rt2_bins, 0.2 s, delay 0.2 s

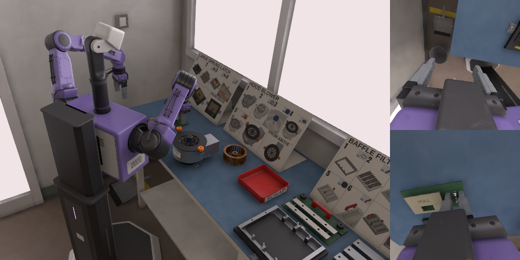R 553 -44 20, 0 0 -100, -37 -93 0, 19. L 462 312 122, 0 0 -100, -39 -92 0, 94. Base. Camera -724 -915 983, 71 44 -55, 54 -84 4

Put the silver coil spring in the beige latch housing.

0 126 130 144 128 128 128 236 128 128 128 128 128 128 1 128 128 128
